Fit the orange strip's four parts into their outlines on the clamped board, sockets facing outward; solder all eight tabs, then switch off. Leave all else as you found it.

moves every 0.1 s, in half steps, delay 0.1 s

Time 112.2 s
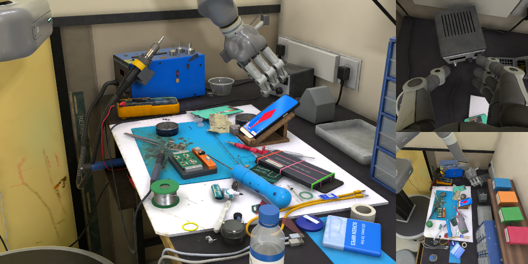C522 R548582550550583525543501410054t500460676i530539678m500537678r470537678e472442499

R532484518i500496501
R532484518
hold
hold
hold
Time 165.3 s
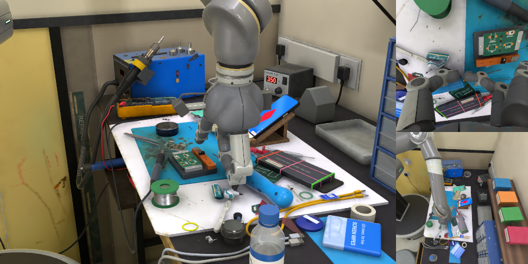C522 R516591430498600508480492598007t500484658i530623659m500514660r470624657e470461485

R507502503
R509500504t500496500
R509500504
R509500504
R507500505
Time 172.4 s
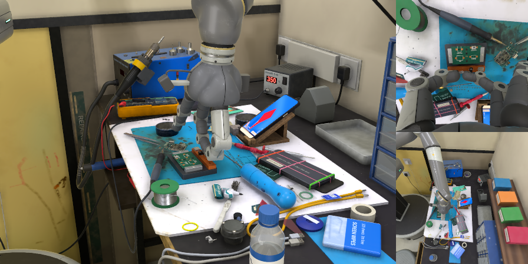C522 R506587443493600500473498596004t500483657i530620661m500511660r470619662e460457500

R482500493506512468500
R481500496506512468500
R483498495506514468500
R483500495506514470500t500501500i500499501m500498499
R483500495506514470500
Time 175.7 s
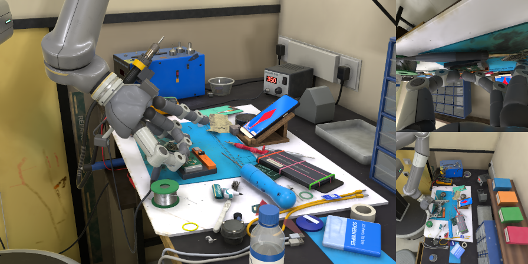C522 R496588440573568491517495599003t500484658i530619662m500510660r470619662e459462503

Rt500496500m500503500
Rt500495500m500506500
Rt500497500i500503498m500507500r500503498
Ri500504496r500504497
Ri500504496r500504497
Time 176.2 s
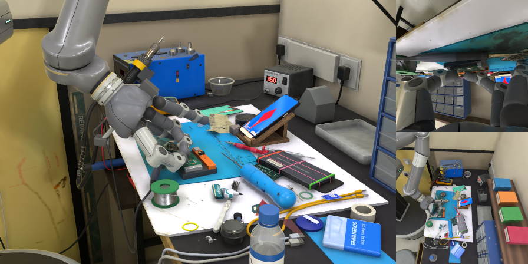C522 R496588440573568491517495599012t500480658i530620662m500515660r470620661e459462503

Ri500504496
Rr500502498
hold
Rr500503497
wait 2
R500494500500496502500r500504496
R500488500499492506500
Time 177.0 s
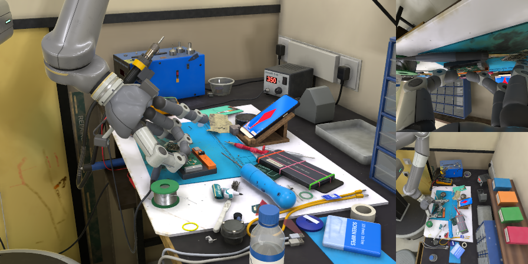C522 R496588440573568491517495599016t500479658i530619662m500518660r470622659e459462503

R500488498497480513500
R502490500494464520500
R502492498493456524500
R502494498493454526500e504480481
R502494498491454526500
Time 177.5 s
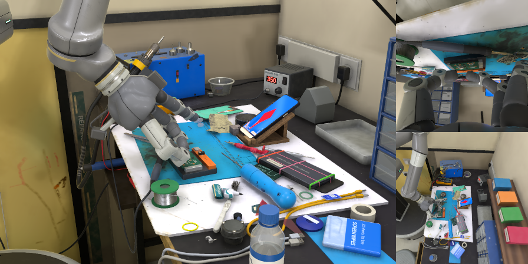C522 R496586441563577505492500600016t500479658i530619662m500518660r470622659e460455498

R502496498491452526500
R502498500489450525500
R502498498488450521500e499514516
R502498500488450519500
R502498502485450515500
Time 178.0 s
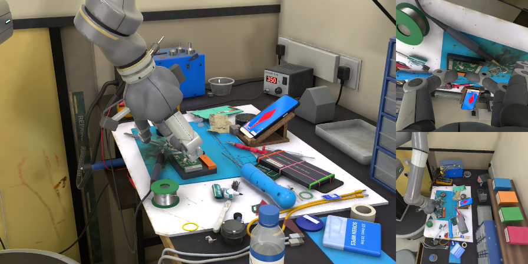C522 R496585440537591520447503585016t500479658i530619662m500518660r470622659e460455498

R502500502484450513500
R500500502484450511500
R500500502484450511500e490534531
R500498502486450509500
R500500502485450507500
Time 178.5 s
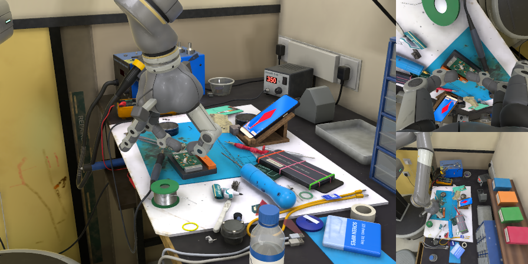C522 R496585441515597519413504548016t500479658i530619662m500518660r470622659e458462504

R500500502483448506500e481538537
R500500502483448506500
R501500504485450505500
R500500502487452505500e476534533
R500500502486454503500
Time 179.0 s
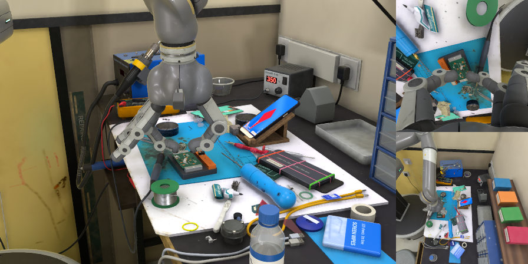C522 R495585441501600508400501500016t500479658i530619662m500518660r470622659e453471514

R500500502490466502500
R500500500494480501500
R500500500496490501500
hold
R500500500
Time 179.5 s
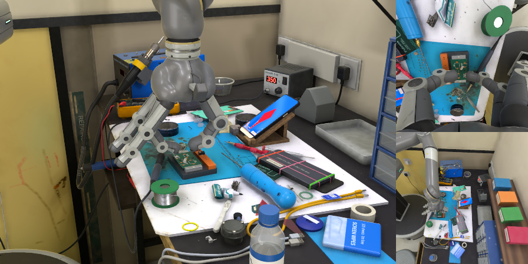C522 R495585441498600499404498471016t500479658i530619662m500518660r470622659e449477519

hold
hold
hold
R500500500502494502500t500501500m500498499r500502498
R500500498505486503500i500503497r500500499
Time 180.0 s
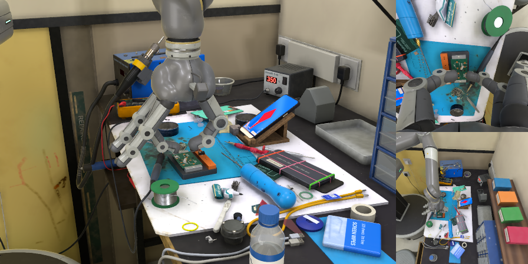C522 R495585441498600499404498471016t500479658i530619662m500518660r470622659e449477519

R502500498507474507500i500505495r500502498e518506486
R504498497510462510500i500503497r500502498
R503498495511458512500t500501500i500503498m500499500r500502498
R504498497510456510500i500502498r500501499
R502500498512456510500i500506495r500505495
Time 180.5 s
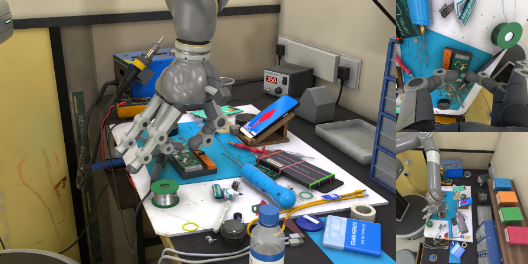C522 R496584440489599505419494442013t500480658i530619662m500516659r470618663e454478515

R502500498513458512500i500505495m500500501r500507494e522510479
R504500497511458512500
R504500497511458512500r500504497
R504500497513458514500r500503497
R504502497513458514500
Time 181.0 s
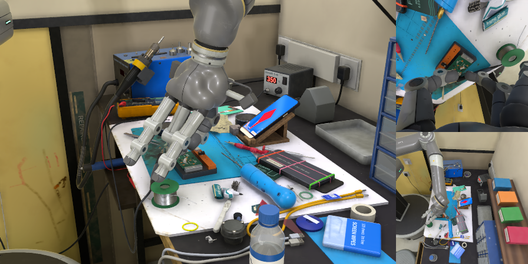C522 R496584440475596509450495414012t500481658i530624657m500516660r470623659e460481509

R504506499512460518500e520522479
R502510500511464522500
R502516498508472521500
R502518498506482517500
R500516500504490509500
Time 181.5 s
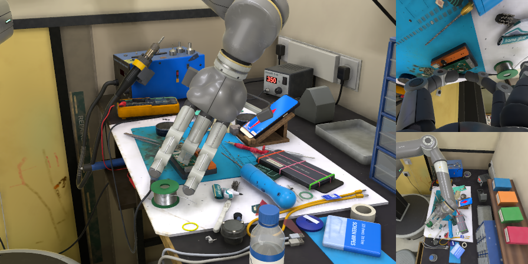C522 R497587439455589507482498402012t500481658i530624657m500516660r470625657e466486503

R502512500
R500506500i500499501
Ri500498502
hold
hold
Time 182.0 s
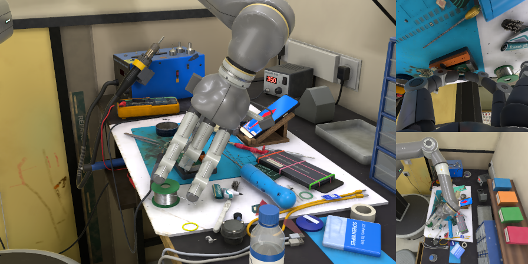C522 R497589439453588506485499401012t500481658i530625657m500516660r470625657e467488501

Ri500499501
hold
hold
R498502500t500501501i500501500
hold
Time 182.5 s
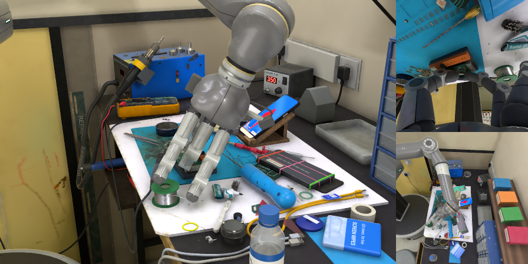C522 R497589439453588506485499401012t500481658i530624657m500516660r470625657e467488501

hold
Rt500500501
Ri500501499
Rt500499501i500502498
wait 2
Rt500504501i500502498m500495500
Rt500504500
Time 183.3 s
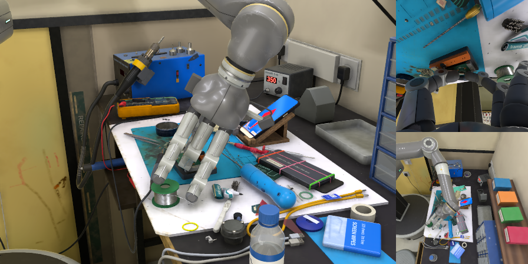C522 R497589439453588507485499401011t500482658i530623659m500516660r470625657e467488501

Rt500504500m500495500
Rt500504500m500495500
Rt500499500m500499499
Rt500500499i500501499m500498498r500497503
Ri500499500r500495505
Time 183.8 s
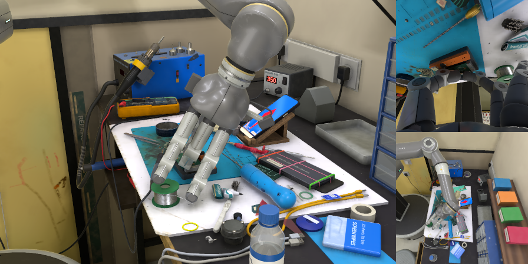C522 R497589439453588507485499401003t500486658i530622659m500512661r470625657e467488501

Ri500499501m500497499r500494505
Rt500501500r500497502
Ri500501499r500499501
Rr500497502
R500498500
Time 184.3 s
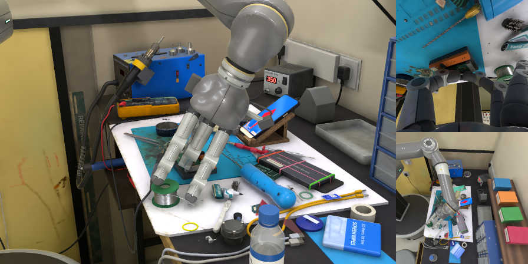C522 R496589439453588507485499401003t500485657i530620661m500511660r470619661e467488501

R500494500i500498501r500498501
R500492500i500497502r500499501
R500490500i500496503
R500492500
hold
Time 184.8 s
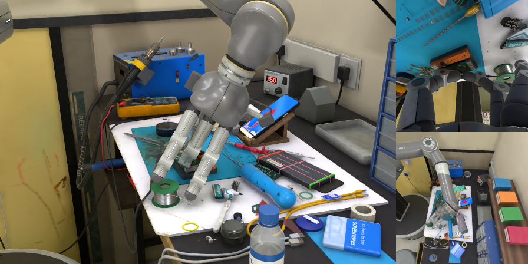C522 R496588439453588507485499401003t500485658i530617663m500511660r470616664e467487501

hold
hold
R498496500497508496500
R498494502496516491500
R501488504492528483500
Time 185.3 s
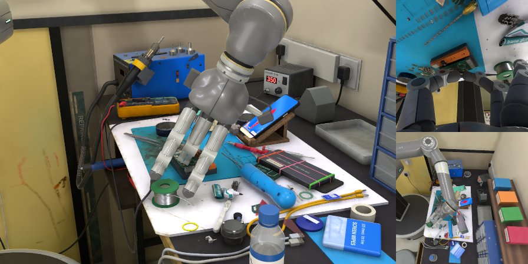C522 R496587440455589507480498402003t500485658i530615665m500511660r470616664e467486501

R501486506489540478500e477478527
R499490506486546480500
R497496507485548487500
R499498504485550489500
R497500505484550491500
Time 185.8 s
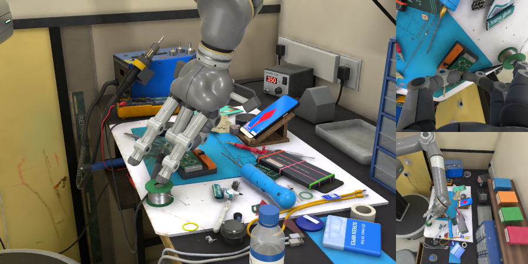C522 R497585441474596510443493418003t500485658i530615665m500511660r470616664e461481507

R497500505484550491500
R499500504484550491500e477498525
R499500504484550491500
R497502507484550491500
R497502507484550491500
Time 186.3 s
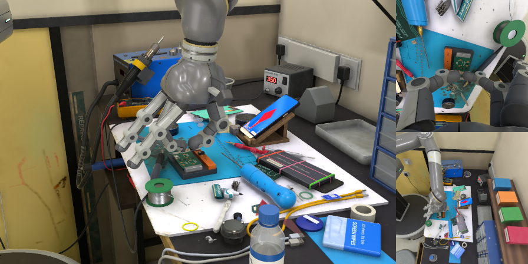C522 R497585442487599505410490457003t500485658i530615665m500511660r470616665e455478514

R497500505484550491500
R499500504484550493500e471506526
R499500506483550495500
R499502506482550500500
R499502506480550504500
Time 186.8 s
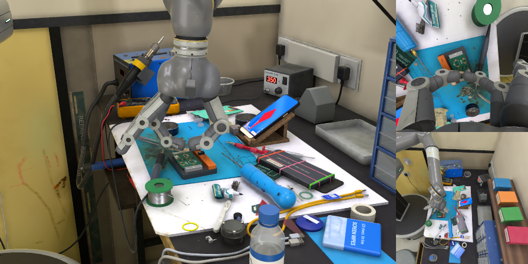C522 R496585444493600493400493506003t500485658i530615665m500511660r470616665e447478521

R501502506477548509500
R502502508476546513500e495526507
R501504506479546515500e508530498
R503504504479548517500
R503504504477548519500
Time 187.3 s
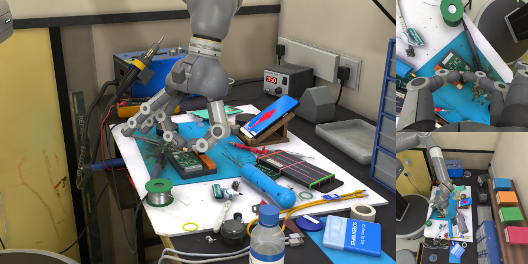C522 R496585445476595480415490552003t500485658i530615665m500511660r470616664e445483523

R503504505477546519500
R503504505479546517500
R501504504479546517500
R502504502479544517500
R502506502482538514500
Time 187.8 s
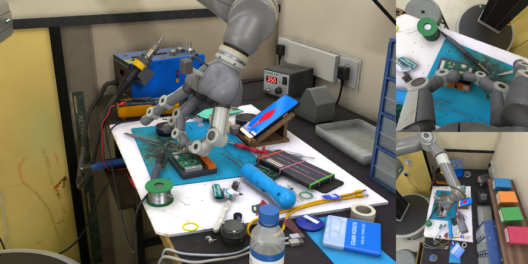C522 R496586446451584477448493585003t500485658i530615665m500511660r470616665e455486515

R500508502489526508500
R500510502495514505500
hold
R500502500
hold
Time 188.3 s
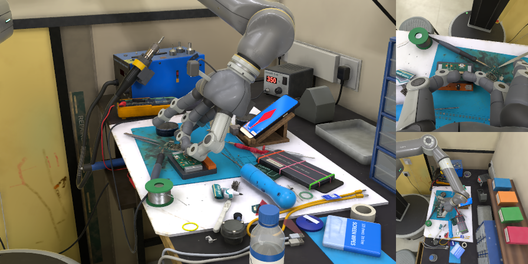C522 R496588447442579479463497593003t500485658i530615665m500511660r470616665e462489508

hold
hold
R498502500500498500500
R498502500500496500500
R498502500500496500500
hold
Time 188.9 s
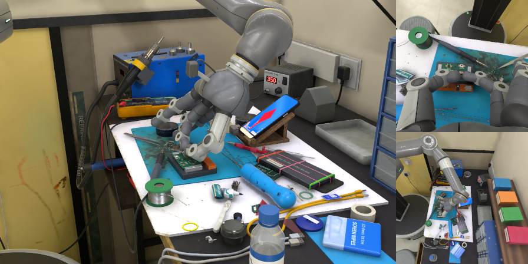C522 R496588447442579478461497592003t500485658i530615665m500511660r470616665e461489509

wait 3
R500502500
hold
R500502500
hold
R500502500
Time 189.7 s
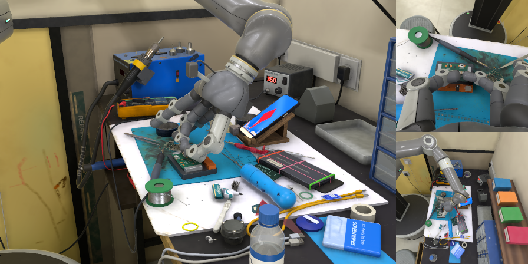C522 R496589447442579478461497592003t500485658i530615665m500511660r470616665e461489509

hold
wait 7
R502500500
hold
hold
hold
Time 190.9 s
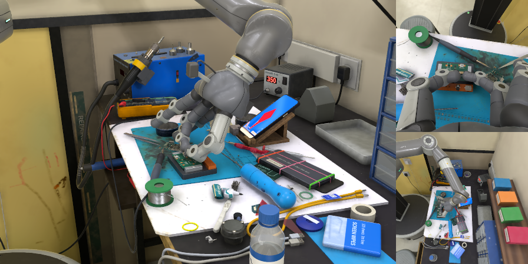C522 R496589447442579478461497592003t500485658i530615665m500511660r470616664e461489509

Rt500501500m500499500
Rt500500499m500499500
Rt500498500m500502500
Rt500497500m500503500
Rt500495501i500501500m500506500r500501500
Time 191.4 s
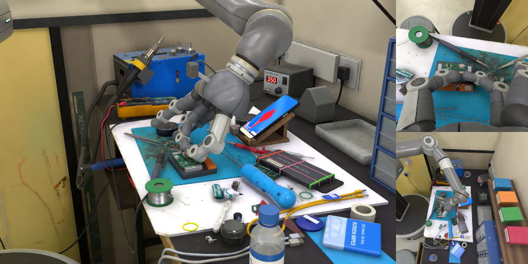C522 R496589447442579478461497592003t500485657i530615665m500511661r470616664e461489509

Rt500496500
Rt500496500
hold
Rr500502498
Ri500500499r500502498
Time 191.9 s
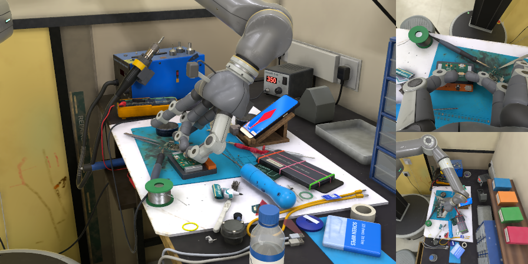C522 R496589447442579478461497592014t500480657i530616664m500517661r470615665e461489509

Rt500500501r500503498
Ri500500499r500503498
Rt500501501i500501500
R500496500500498500500t500501500
R500488502t500501500r500499500e490500510
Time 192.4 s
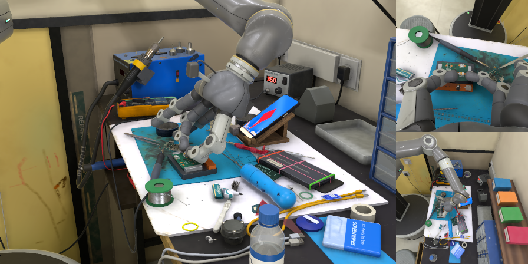C522 R496589447442579478461497592014t500480658i530617663m500517661r470617664e461489509

R501486504505488497500t500501500i500501499r500502498e483494518
R501490506513472493500i500505496r500505496e475492528
R503492505517462492500r500507494
R504496507519456492500i500508493r500505495
R504498507521454492500i500505496
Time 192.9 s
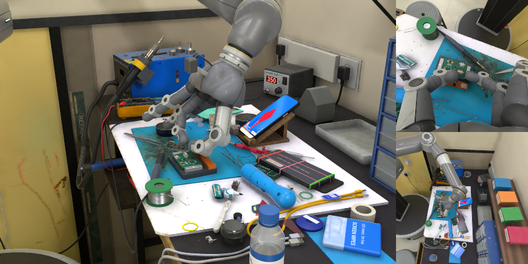C522 R497586448452584474441490580013t500481658i530620661m500517661r470621660e456488514

R506496507520454490500i500504496r500503497
R504498507520454490500r500503497
R503498505521454492500r500503497
R503498505521454492500i500501499e471486520
R506498507520454490500r500503497
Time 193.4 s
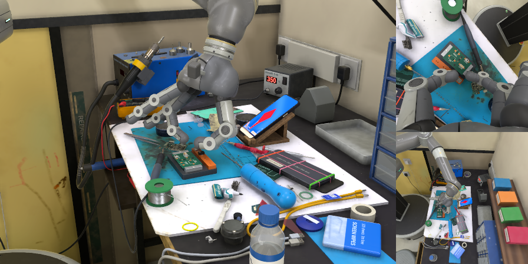C522 R498586450471592475411484543013t500481658i530624657m500517661r470617663e447484522

R504498507520456490500
R505498505521454492500r500505496
R505500503521454492500e494484501
R503500505520454490500
R503498505520456490500r500505496
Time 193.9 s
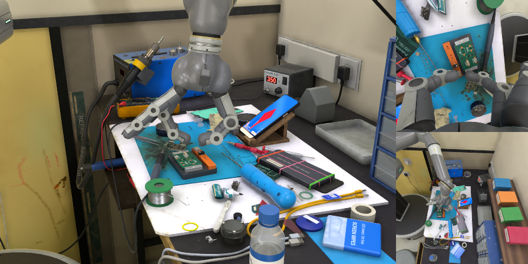C522 R500586452489598485401488498013t500481658i530625657m500517661r470619662e443479524

R505498503521456492500r500505496
R505500503517464494500e512488489
R503500504511476496500
R500500502507486496500
Rr500502498
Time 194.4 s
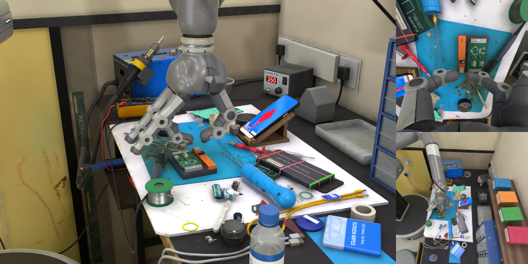C522 R501585453498600498406497465013t500481658i530625657m500517661r470623659e444475522

hold
R500500500
Rr500503497
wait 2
R500508500t500501500i500499501m500497499r500502498
R500516500t500501499i500496504r500499500
